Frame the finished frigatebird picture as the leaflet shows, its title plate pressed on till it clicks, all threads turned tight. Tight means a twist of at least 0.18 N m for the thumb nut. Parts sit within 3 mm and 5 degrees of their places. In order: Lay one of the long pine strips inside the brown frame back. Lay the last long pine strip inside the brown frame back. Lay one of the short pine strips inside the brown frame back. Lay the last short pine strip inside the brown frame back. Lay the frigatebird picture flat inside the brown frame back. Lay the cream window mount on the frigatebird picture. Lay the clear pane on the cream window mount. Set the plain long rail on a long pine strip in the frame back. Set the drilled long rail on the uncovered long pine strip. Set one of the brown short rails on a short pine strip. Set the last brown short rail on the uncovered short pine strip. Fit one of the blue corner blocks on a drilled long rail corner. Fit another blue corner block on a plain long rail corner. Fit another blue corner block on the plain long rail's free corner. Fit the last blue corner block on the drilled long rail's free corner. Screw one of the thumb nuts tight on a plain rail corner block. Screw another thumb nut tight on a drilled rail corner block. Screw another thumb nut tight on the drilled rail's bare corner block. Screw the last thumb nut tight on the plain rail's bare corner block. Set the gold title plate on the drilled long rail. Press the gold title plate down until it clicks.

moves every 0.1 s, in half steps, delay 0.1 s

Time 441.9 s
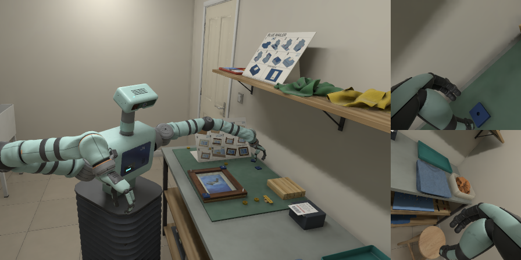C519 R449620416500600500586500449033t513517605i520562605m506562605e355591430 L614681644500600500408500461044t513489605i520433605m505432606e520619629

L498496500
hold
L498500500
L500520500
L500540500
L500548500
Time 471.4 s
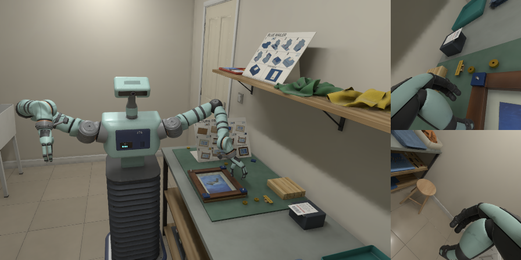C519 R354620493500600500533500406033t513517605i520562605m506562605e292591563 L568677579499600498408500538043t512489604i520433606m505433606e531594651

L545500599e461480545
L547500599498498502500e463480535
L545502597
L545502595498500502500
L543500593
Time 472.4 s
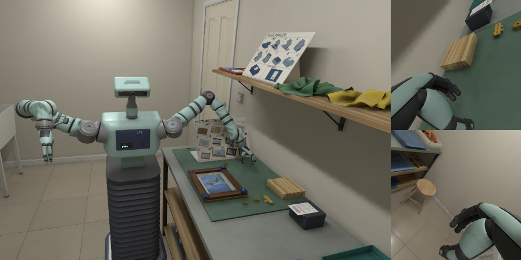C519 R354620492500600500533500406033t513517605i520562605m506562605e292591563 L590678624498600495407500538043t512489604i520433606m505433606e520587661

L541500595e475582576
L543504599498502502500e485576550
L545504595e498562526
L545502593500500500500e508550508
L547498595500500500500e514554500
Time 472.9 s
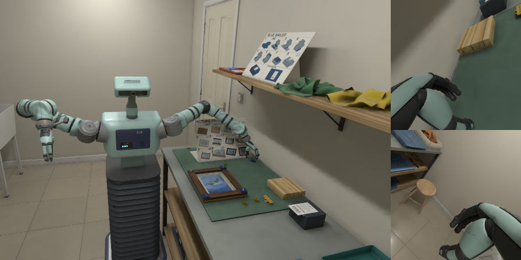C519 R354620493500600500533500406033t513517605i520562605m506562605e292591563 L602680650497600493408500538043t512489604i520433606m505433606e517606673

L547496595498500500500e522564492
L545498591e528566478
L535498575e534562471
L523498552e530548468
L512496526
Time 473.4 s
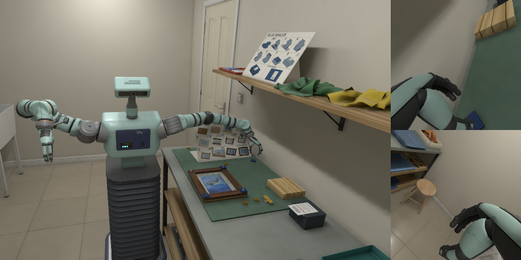C519 R354620493500600500533500406033t513517605i520562605m506562605e292591563 L612681671496600491408500539043t512489604i520433606m505433606e525623667

hold
hold
hold
hold
hold
L498496500
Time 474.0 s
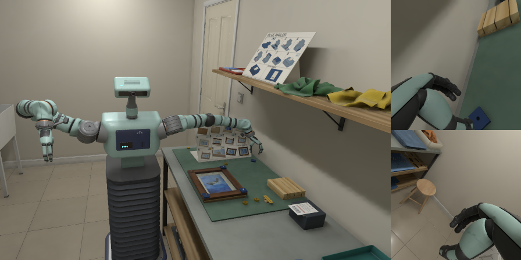C519 R354620493500600500533500406033t513517605i520562605m506562605e292591563 L613680672497600492408500538043t512489604i520433606m505433606e525624667

hold
hold
L496518502
L494540504498498500500
L496548504
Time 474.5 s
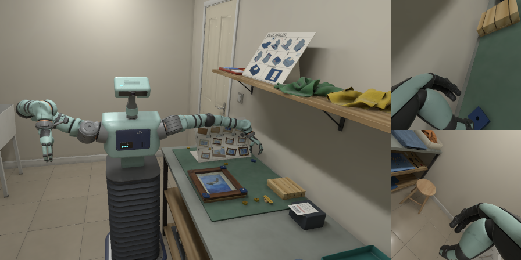C519 R354620493500600500533500406033t513517605i520562605m506562605e292591563 L612684672497600492408500538043t512489604i520433606m505433606e525627666

L496546502500498500500
L498540502
L500530502
L500516500
hold
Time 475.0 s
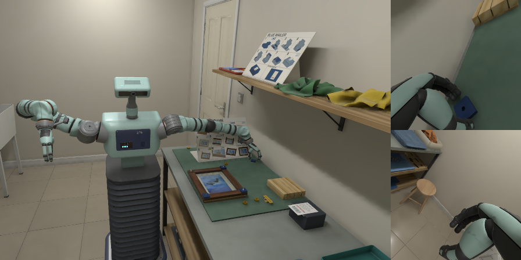C519 R354620493500600500533500406033t513517605i520562605m506562605e292591563 L612695672497600491407500537043t512489604i520433606m505433606e527634662

Lm500499500
hold
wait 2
L496498502500500502500
Lm500499500
hold
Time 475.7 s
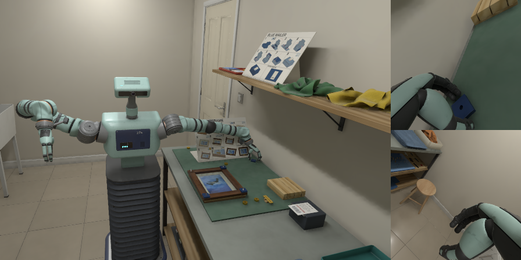C519 R354620493500600500533500406033t513517605i520562605m506562605e292591563 L612695672496600492407500537044t512489604i520433606m505432605e528634661

hold
Lt500495500i500505500m500505500
hold
Lt500495500i500505500
Lt500496500i500506500m500505500
Lt500496500i500506500m500505500
Lt500496500i500506500
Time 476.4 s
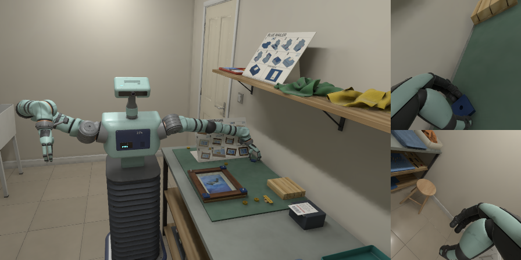C519 R354620493500600500533500406033t513517605i520562605m506562605e292591563 L612695672496600492407499537032t512484605i520440606m505438605e528634661

Lt500501500i500501500m500505501
Lm500505500
Lt501497499i499504499m500501500
Lt501490499i499506499m500501499
Lt501485497i499508498m500502498
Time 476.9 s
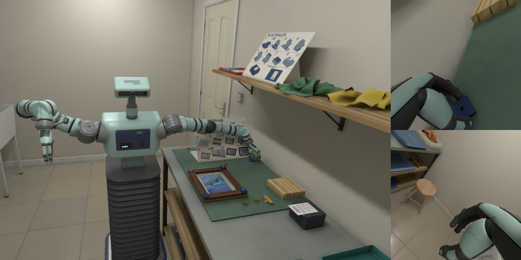C519 R354620493500600500533500406033t513517605i520562605m506562605e292591563 L612695672496600492407499537031t513485605i520442606m505440605e528634661

Lt501484497i499508498m500504498
Lt501486497
hold
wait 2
L498468500500500498500e486472526
L496438500
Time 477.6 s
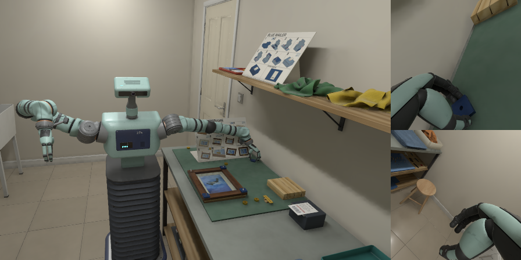C519 R354620493500600500533500406033t513517605i520562605m506562605e292591563 L612695672496600491407500537029t512483604i520442606m506440604e526632664

L494414500
L494400496500502500500
L478426468500508498500e472426532
L457466437498514498500e466414529
L445488419498518500500e468416516
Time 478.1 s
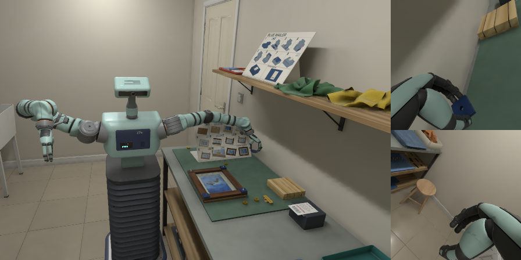C519 R354620493500600500533500406033t513517605i520562605m506562605e292591563 L609675667497600493409500540029t512483604i520442606m506440604e519612672

L441496411498518502500e476428504
L441500407498518502500e482440496
L443498407498520500500e488450492
L443498407498520500500e490458488
L443496407498520500500
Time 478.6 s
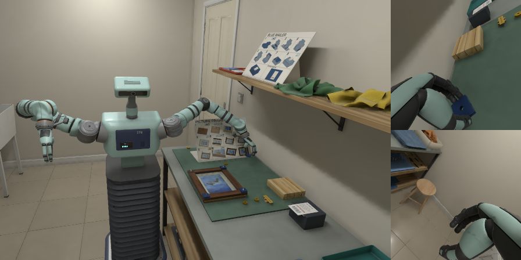C519 R354620493500600500533500406033t513517605i520562605m506562605e292591563 L593675643496600493417500555029t512483604i520442606m506440604e515595671

L445498405498520500500
L445496405498520502500e500484494
L445496407498520502500e504486492
L445496407498520500500e510480480
L445498407498520500500e516476468
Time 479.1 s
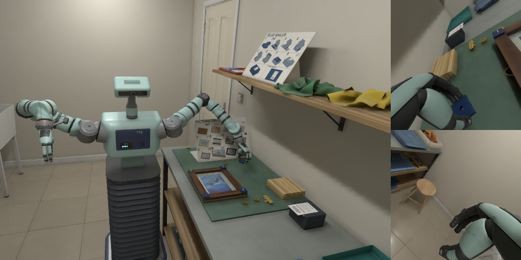C519 R354620493500600500533500406033t513517605i520562605m506562605e292590563 L578675617494600494428500569029t512483604i520442606m506440604e515588667

L445496407500518500500e519474460
L445496407500518500500e523472452
L445496407498518500500e525472444
L445496409498520500500
L445498409498520500500
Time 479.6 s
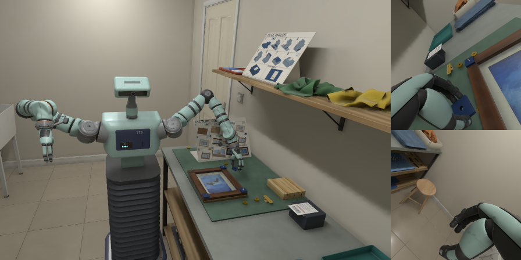C519 R354620493500600500533500406033t513517605i520562605m506562605e292591563 L564675591493600495441500581029t512483604i520442606m506440604e522580652

L445498409498518500500
L445498407498518500500
L443496407498518500500
L445496407498518500500
L445496409498520500500
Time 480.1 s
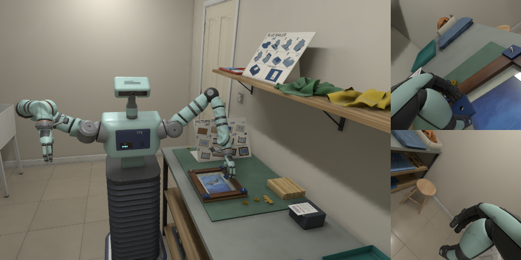C519 R354620493500600500533500406033t513517605i520562605m506562605e292591563 L549675566493600496456500590029t512483604i520442606m506440604e525574627

L449496411498520500500
L459496425498516500500
L469496448498510500500
L484494472498506500500
hold
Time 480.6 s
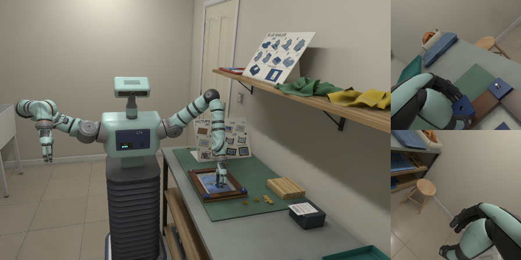C519 R354620492500600500533500406033t513517605i520562605m506562605e292590564 L537676547492600498469500595029t512483604i520442606m506440604e524573612

hold
hold
hold
hold
L502496502
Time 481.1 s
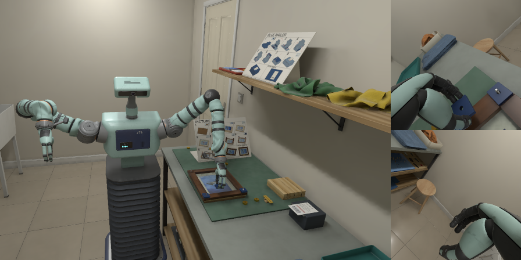C519 R354620493500600500533500406033t513517605i520562605m506562605e292590564 L537675546492600497469500595029t512483604i520442606m506440604e524574613

hold
L502498504
hold
hold
L500496502
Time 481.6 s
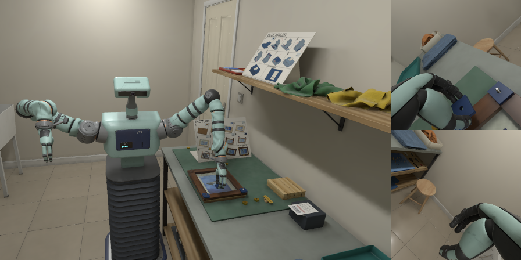C519 R354620493500600500533500406033t513517605i520562605m506562605e292590564 L537676546492600497469500595029t512483604i520442606m506440604e524574613

B497499500
B489497500
B478495500
Lt503487497i499509498m499504499 B466492500
B456489499
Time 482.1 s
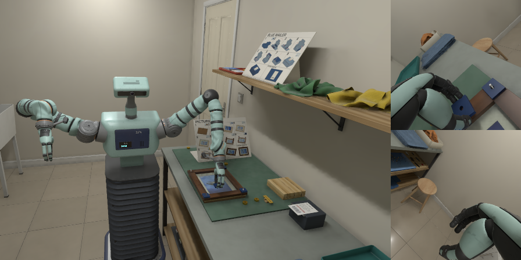C519 R350620499500600500533501406033t513517605i520562605m506562605e287590573 L533676553491600497469500595029t512483604i520442606m505440604e520573622

B448487499
B442486500
B438485500
B437485499
B439486499
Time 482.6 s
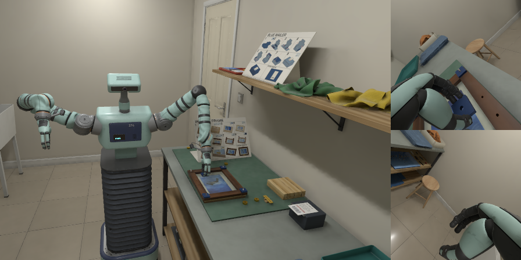C519 R332620529500600500533500406033t513517605i520562605m506562605e270590600 L515675582492600497470500595029t513483604i520442606m505440604e503574649

B443486500
Lt501487498 B449487500
B457490500
B467492500
B479495500
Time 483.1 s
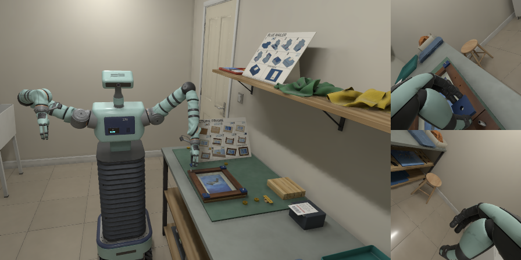C519 R318620553500600500533500405033t513517605i520562605m506562605e257591622 L501675605492600497470501595029t513483605i520442606m505440604e489574671

B490498499
hold
Lt500493498i500504499m500504499
Lt499506502i501496502m501498502
Lt498503502i501500502m501502502
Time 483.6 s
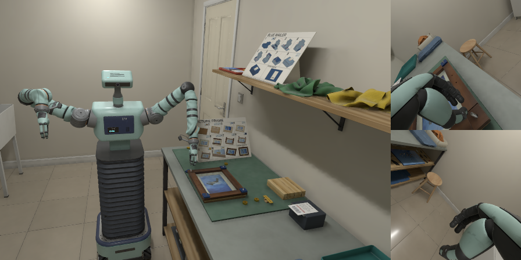C519 R317621553500600500533500405033t513517605i520562605m506562605e255591625 L501676606492600497470500595010t514470602i520450604m505445604e488574673

Lt499502502i500501501
Lt499497501i500505500m500505500
Lt500496500i500506500m500505500
Lt500495500i500505500m500505500
Lt500495500i500506500m500505500
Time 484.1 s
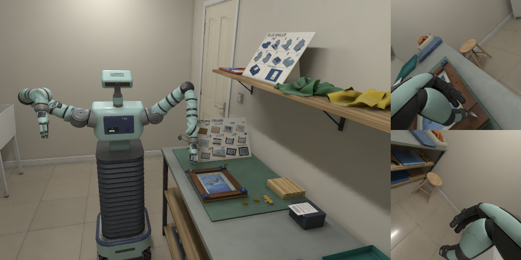C519 R317620554500600500533500405033t513517605i520562605m506562605e255591625 L501675607492600497470500595006t513470604i520454606m506449605e488574673

Lt500496500m500505500
Lt500495500m500506500
Lt500496500m500505500
Lt500497499i499502499m500502499
Lt501492497i499505498m499503498
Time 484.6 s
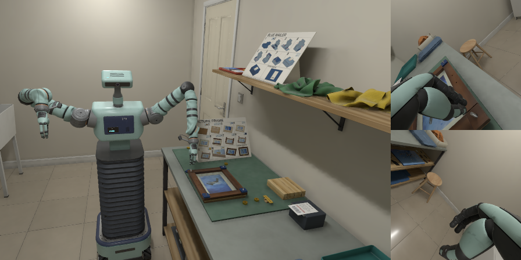C519 R317620554500600500533500405033t513517605i520562605m506562605e255590625 L501675607492600497470500595000t513465605i520458606m506456606e488574674

Lt501489496i498506498m499505498
Lt501487495i498506497m499505497
Li498506498
hold
R502512500500496500500t500494500i500505500m500506500 L496482502t501497499i499502499m501501500
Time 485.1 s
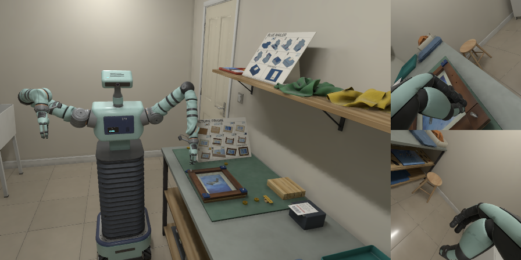C519 R317620554500600500533500405033t513517605i520562605m506562605e255590625 L501675607492600497470500595000t512462603i520458605m505457604e488574673

R510540498500486500500 L492458502500500498500t501499500i499502499m501501500
R516568494500478500500t500495500i500505500 L486432502500502496500t501499499m500501500
R520590492500472500500 L478412502502502496500m500501500
R522600490498468500500 L476400500502502496500i501500500e463468557
R524602490498466498500 L478398500502502496500t501496499e479486572
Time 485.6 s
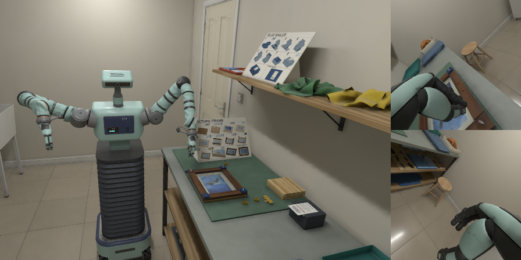C519 R322640552500600500552500415044t513511605i520568605m506568605e255593621 L496657606495600498471501596000t512465604i520460605m505457605e479565683

R526600490500468498500 L482400502502502496500e489500572
R526600490500468500500 L480400502502502496500i500499500m500501499e499510566
R526602490500468500500 L480400502502502496500e507518556
R524602490498468500500 L480400502t500497499e513522544
R522590492498472500500 L480410502500502498500e518522528
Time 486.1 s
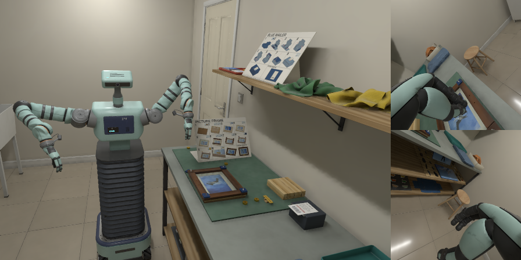C519 R329669548500600500576500435044t513511605i520568605m506568605e256607608 L491630606498600499473500596000t512465604i520460605m505457605e478568700

R518570494500478500500 L486430502500502496500e516516514
R512544496500484500500 L492456502e512510504
R504516500 L496480502
hold
hold
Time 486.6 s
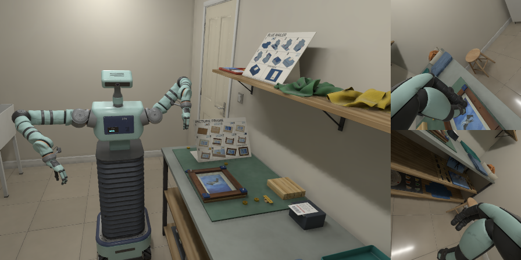C519 R332680547500600500583500444044t513511605i520568605m506568605e257615603 L489619606500600499473501596000t512465604i520460605m505457605e480570703

hold
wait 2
L500500504
R502496502
hold
hold
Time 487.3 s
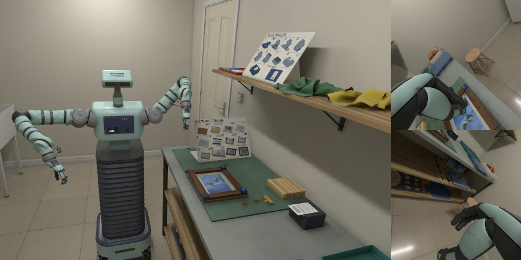C519 R332680547500600500583500444044t513511605i520568605m506568605e257615603 L489620606500600499473501596000t512465604i520460605m505457605e480570703

hold
B500500502
B500499506
B500499512
B500499520
Li501499500 B501498527
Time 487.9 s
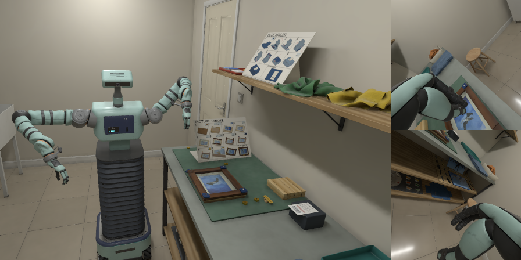C519 R335680546500600500584500446044t513511605i520568605m506568605e260615599 L490620609500600499471501596000t512465604i520460605m505457605e479570707

B501497533
B501496539
R498498500 B501496545
B501496550
B501496556
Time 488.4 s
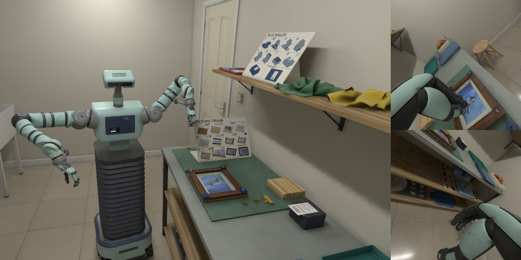C519 R353680541500600500591500459044t513511605i520568605m506568605e272615581 L497620626500600499457501590000t512465604i520460605m505457605e472570722

B501495561
B501494565
B501494569
B502494573
B502494576
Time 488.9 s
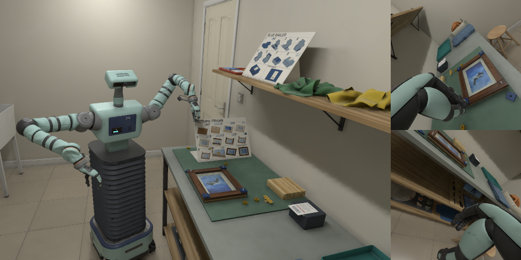C519 R384680538500600500599500483044t513511605i520568605m506568605e297615557 L504620657500600499436501577000t512465604i520460605m505457605e455570744

B502493579
B502493581
L498496502 B502493583
R498496502 B502493584
B502493584
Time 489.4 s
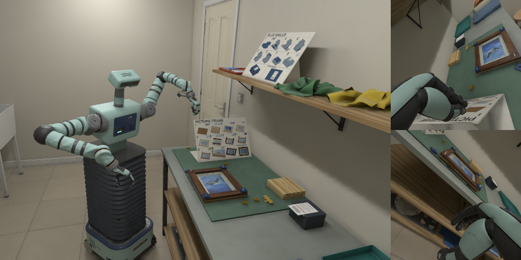C519 R423680546500600500599500514044t513511605i520568605m506568605e335615537 L501620695501600499416501554000t512465604i520460605m505457605e427570764

B502494583
B502494583
B502493582
Li500499500 B501493580
B501493577
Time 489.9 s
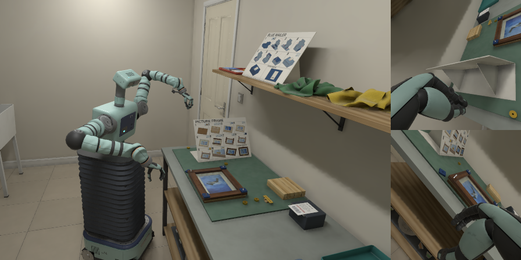C519 R459680567500600500590500544044t513511605i520568605m506568605e377615530 L486620733501600499403501525000t512465604i520460605m505457605e395570774

B502494574
B502494571
B501494568
B501495563
B501495558
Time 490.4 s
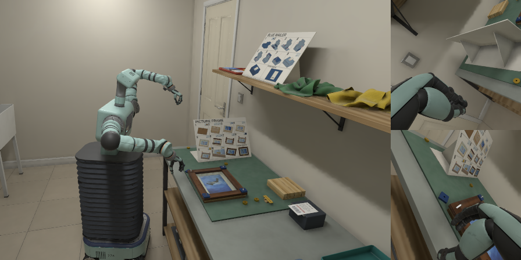C519 R483680592500600500574500567044t513511605i520568605m506568605e413615535 L464620759501600500400501498000t512465604i520460605m505457605e366570775

B501496553
B501496548
B501496542
B501497536
B501498530
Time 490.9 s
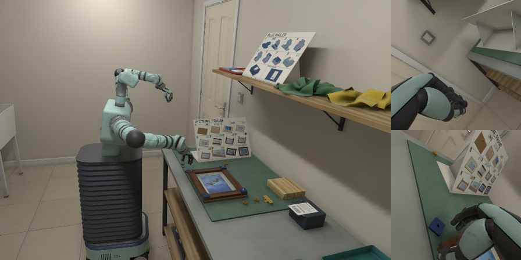C519 R495680613500600500561500579044t513511605i520568605m506568605e436615543 L445620774501600500402501479000t512465604i520460605m505457605e347570771

B500498523
B500498516
B500499509
hold
hold
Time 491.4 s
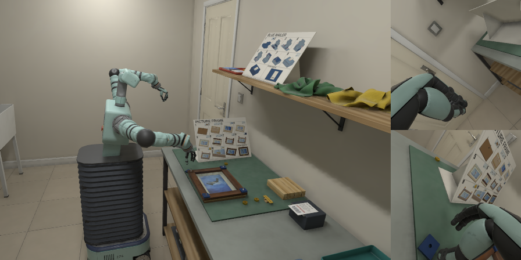C519 R498680621500600500555500583044t513511605i520568605m506568605e443615546 L438619778501600500404501473000t512465604i520460605m505457605e341570769

R496520498500502500500
R492544498500504500500
R492552498500504500500
R494550498500504498500
R496544498
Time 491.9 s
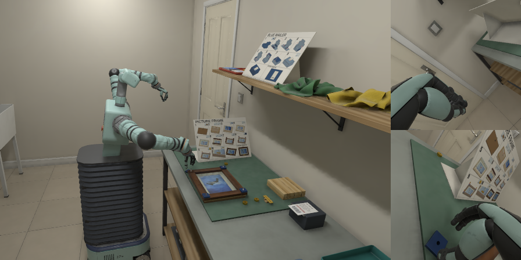C519 R497690620500600500558500582044t513511605i520568605m506568605e444620546 L438620778501600500404501473000t512465604i520460605m505457605e341570769

R496536498
R496520500
Li500499500
hold
hold
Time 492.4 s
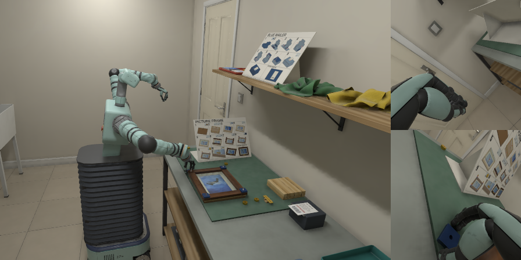C519 R497696620501600500558500581044t512511605i520568605m505567605e444623547 L438620778501600500404501473000t512465604i520460605m505457605e341570769

Rt501504500i500497500m500498500
Rt501506500i500495500m500495500
hold
Ri500495500m500496500
Rt501505500i500495500m500496500
Rt501505500m500496500
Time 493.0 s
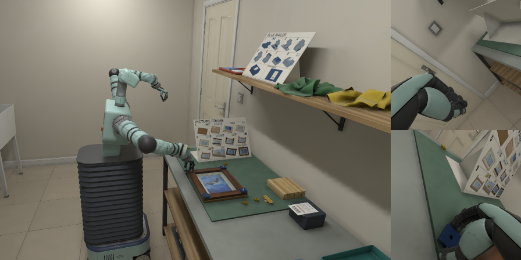C519 R497696620500600500558500581037t512513605i520562605m505562605e444623547 L438620778501600500404501473000t512465604i520460605m505457605e342570769

Rt501506500i500495500m500496500
Ri500495500m500496500
R500502498500500500500i500495500m500496500 Li501498500
Rt500501499i499500500m500496500
Rt500507499i499498500m500499500 Lt500498498
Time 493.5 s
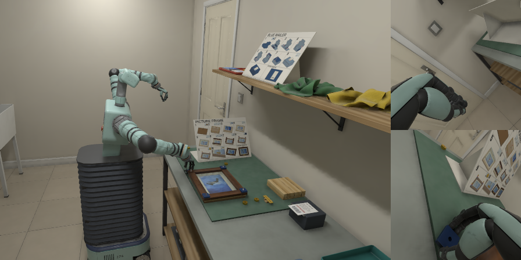C519 R497696620500600500558500581032t513513605i520558605m505557605e444623547 L438620778501600500404501473000t512465604i520460605m505457605e342570769

Rt501512498i499496499m500498499
Rt501516497i499495498m500496498
Lt500497499
Ri499494498m500494498
hold
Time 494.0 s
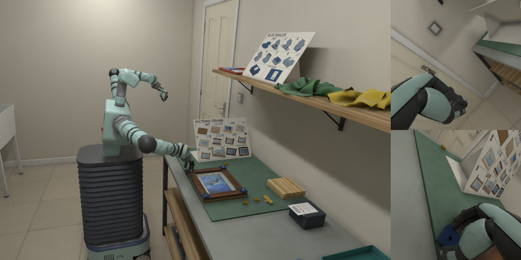C519 R497696620500600500558500581029t513516604i520558605m506558605e444623547 L438620778501600500404501473000t512465603i520460605m505457605e342570769

Ri500493499
R498496500 Li500499500
R498474500
R500446498
R498420500
R496408500
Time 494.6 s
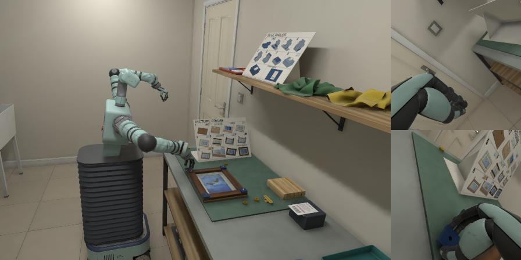C519 R497688620500600500558500581029t512516604i521558605m506558605e442617546 L438620778501600500404501473000t511465603i520461605m505457605e341570769

R498428494500506500500
R502456488500514500500
R506480482500522500500
R506492478500530500500
R504498476500534500500
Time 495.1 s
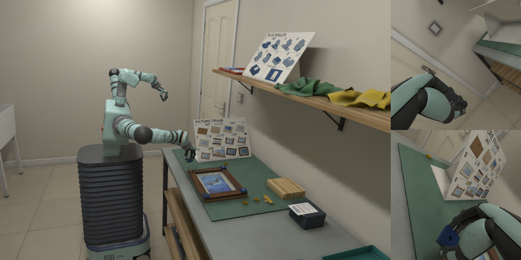C519 R498675617500600500568500573029t512516604i521558605m506558605e438610545 L438620778501600500404501473000t511465603i520461605m505457605e341570769

R502500474500534500500
R502500474500534500500
R504500476500534500500
R504498476500534500500
R504498476500532500500
